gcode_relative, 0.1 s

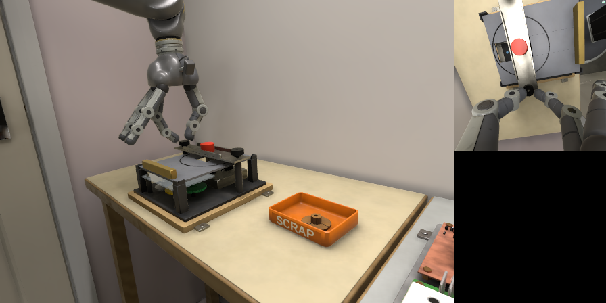R 584 66 921, -1 -5 -100, -90 44 -1, 14, tips 0 -19 176, 30 119 162, 0 17 178, -30 123 159. Camera 138 -383 1028, 79 56 -25, 57 -82 -7

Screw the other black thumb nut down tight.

G91 G1 X0.0 Y0.0 Z0.0 A0.0 B0.0 C0.0 S16.8
